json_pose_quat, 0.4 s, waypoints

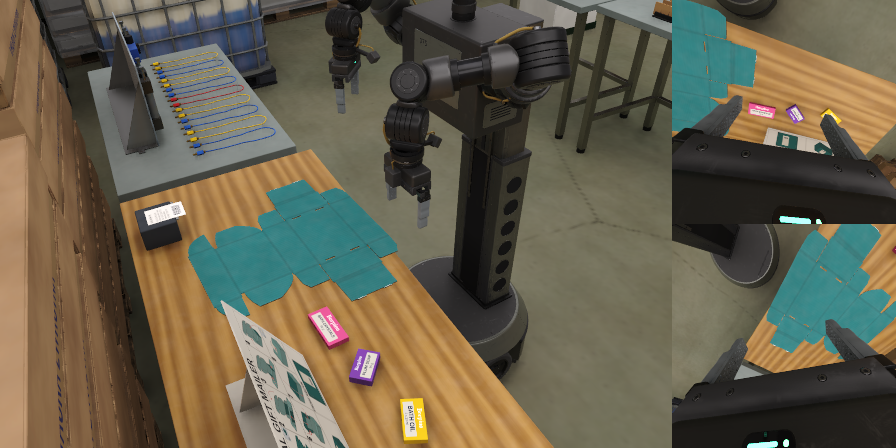R 386 -55 387, 1 1 -100, 73 69 2, 110. L 493 398 342, 0 0 -100, 0 100 0, 110. Base. Camera 1062 1253 1117, -33 -71 -62, -88 47 -7
{"right": {"position": [0.386, -0.055, 0.387], "rotation": [0.001, 0.396, 0.918, 0.008], "gripper": 0.110}, "left": {"position": [0.493, 0.398, 0.342], "rotation": [0.000, 0.000, 1.000, 0.000], "gripper": 0.110}, "base": [0.000, 0.000, 0.000]}

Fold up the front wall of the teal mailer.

{"right": {"position": [0.390, -0.047, 0.327], "rotation": [0.000, 0.724, 0.690, 0.014]}, "left": {"position": [0.493, 0.399, 0.341]}, "base": [0.000, 0.000, 0.001]}
